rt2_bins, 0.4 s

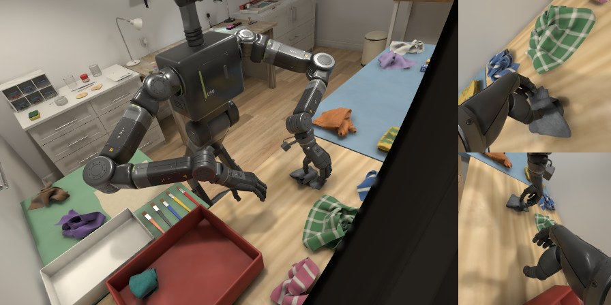R 375 -191 918, 3 4 -100, 58 82 5, 59, tips 15 10 124, 21 84 125, 4 84 125, -13 85 122, -27 87 110. L 452 76 846, -16 0 -99, -99 -4 16, 37, tips 15 -21 125, 21 -73 126, 4 -73 126, -13 -74 122, -28 -75 109. Base. Camera 843 -561 1619, -63 44 -64, 68 72 -17

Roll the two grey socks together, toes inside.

0 128 128 128 128 128 128 98 128 128 128 128 128 128 128 128 128 128 128 128 128 128 128 125 128 118 128 108 128 155 128 128 128 128 128 128 128 128 128 128 128 128 128 128 128 128 128 128
